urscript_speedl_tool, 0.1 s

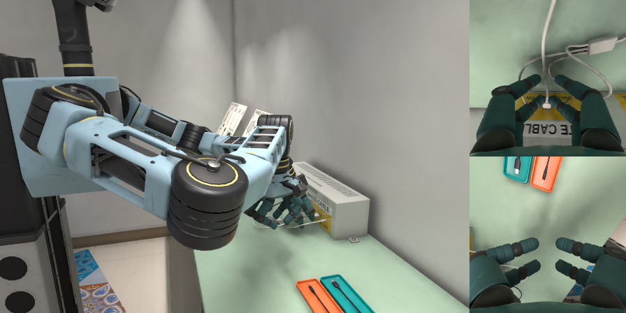R 81 329 635, 0 100 0, -85 0 -53, 20, tips 19 -18 109, 19 18 109, -19 18 109, -19 -18 109. L 188 396 812, 40 92 4, -16 3 99, 19, tips 19 18 131, 19 -18 131, -19 -11 130, -19 9 129. Base. Camera 430, -1 25 97, 100 3 0

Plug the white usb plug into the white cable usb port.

speedl(in_tool([0.000, 0.000, 0.000, 0.00, 0.00, 0.00]), a=5) # right
rq_move(210) # right
set_thumb([0.000, 0.000, 0.000]) # right
set_index([0.000, 0.000, 0.000]) # right
set_middle([0.000, 0.000, 0.000]) # right
set_ring([0.000, 0.000, 0.000]) # right
speedl(in_tool([-0.013, 0.006, -0.001, 0.00, 0.00, 0.00]), a=5) # left
rq_move(212) # left
set_thumb([0.000, 0.000, 0.000]) # left
set_index([0.000, 0.000, 0.000]) # left
set_middle([0.000, 0.000, 0.000]) # left
set_ring([0.000, 0.000, 0.000]) # left
set_base([0.000, 0.000, 0.00])
